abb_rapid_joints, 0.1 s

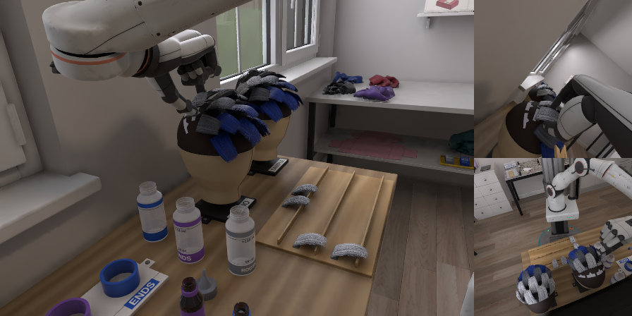R joints -40 44 65 -112 126 67, 691 201 302, 19 -56 -81, 32 -74 59, 17, tips 22 40 176, 21 94 178, 9 64 89, -15 60 80, -31 59 73. Torso joints 441. Base. Camera 160 605 449, 66 -64 -39, -71 -70 -4
MoveAbsJ [-39.9,44.4,65.0,-112.1,126.3,67.3], vmax, fine, tool0;
g_MoveTo 17.4;
Set_thumb [21.6,40.2,176.4];
Set_index [21.0,93.6,178.1];
Set_middle [9.2,64.2,89.0];
Set_ring [-14.6,60.2,79.7];
Set_little [-31.1,59.3,72.5];
Set_torso [441.1];
Set_base [0.0,0.0,0.0];

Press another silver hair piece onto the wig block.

MoveAbsJ [-39.7,44.0,66.4,-111.1,124.6,69.4], vmax, fine, tool0;
g_MoveTo 2.2;
Set_thumb [21.6,53.2,173.4];
Set_index [23.0,80.3,175.0];
Set_middle [9.2,63.6,89.3];
Set_ring [-14.9,60.7,79.1];
Set_little [-30.4,59.1,73.1];
Set_base [0.0,0.1,0.0];
